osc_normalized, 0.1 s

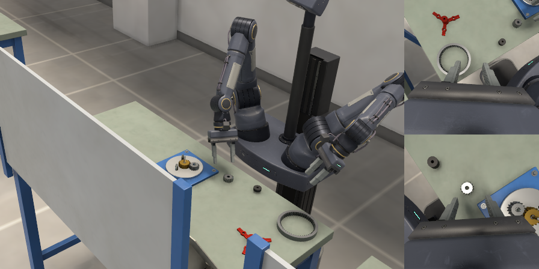R 374 -4 72, 22 40 -89, 88 -48 1, 60. L 302 354 171, 47 -34 -82, -57 -82 1, 48. Base. Camera 1561 1110 1208, -58 -61 -53, -75 66 5

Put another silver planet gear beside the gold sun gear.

[0.010, 0.068, -0.042, 0.000, 0.000, 0.000, -0.09, -0.003, 0.009, 0.000, 0.000, 0.000, 0.000, 0.12, 0.000, 0.000, 0.000]
